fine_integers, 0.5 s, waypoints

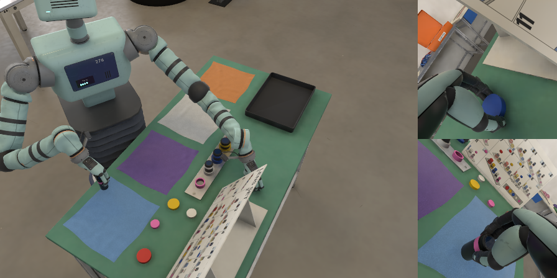R 430 -129 96, 0 0 -100, 90 43 0, 22, tips 11 21 104, 17 56 105, 3 56 105. L 681 369 13, 0 0 -100, -99 -14 0, 38, tips 13 -14 105, 18 -63 106, 4 -66 106. Base. Camera 1206 -125 1103, -56 33 -76, 50 87 0
42987,-12931,9634,-16823,-26532,-4,2231,1108,2144,10408,1720,5640,10507,287,5631,10460,68134,36874,1254,-23722,20565,9,3801,1285,-1381,10497,1752,-6312,10576,363,-6573,10564,0,0,0

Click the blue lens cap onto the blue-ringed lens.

43017,-12905,9645,-16822,-26529,1,698,1411,4836,9416,1674,3678,9724,362,4830,10168,68090,36897,1077,-23749,20579,42,1912,1472,-3741,9888,1751,-4657,10161,362,-5608,10370,-4,-4,-3
